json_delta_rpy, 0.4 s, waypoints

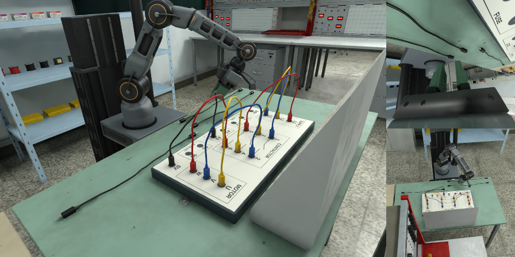R 383 159 107, -36 -44 -82, 78 -63 0, 22. Base. Camera 906 -589 431, -59 66 -46, 76 64 -5

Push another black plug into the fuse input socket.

{"arm": {"position": {"x": -22.7, "y": -32.6, "z": -36.2}, "rotation": {"roll": -10.7, "pitch": 8.6, "yaw": 20.6}}}
